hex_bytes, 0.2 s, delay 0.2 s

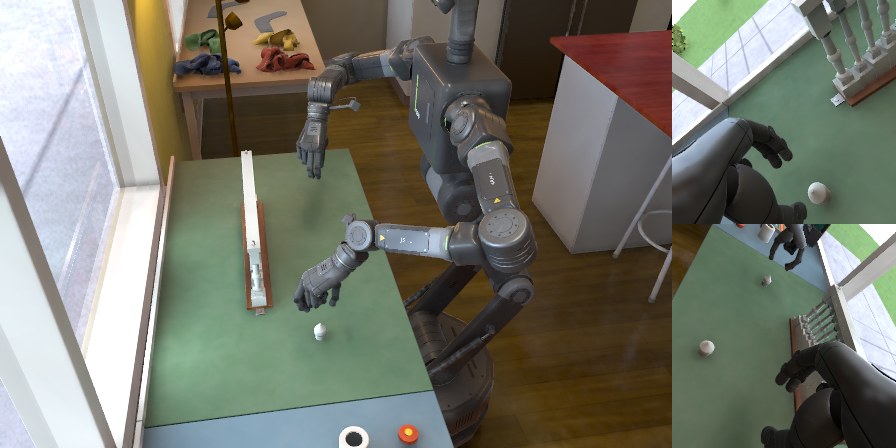R -53 898 1484, 0 100 0, -24 0 -97, 45, tips 15 16 124, 24 77 125, 6 77 125, -10 40 66, -21 39 59. L -41 981 1020, 0 100 0, 98 0 19, 45, tips 15 -17 125, 24 -77 125, 7 -77 125, -10 -40 66, -21 -39 60. Base. Camera 1893, 0 59 80, 100 0 0

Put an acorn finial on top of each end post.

96197490781880C6FB8698008008008008008008008008008008008008008008008047FC83980D7F082186B800800800800800800800800800800800800800800800800800800
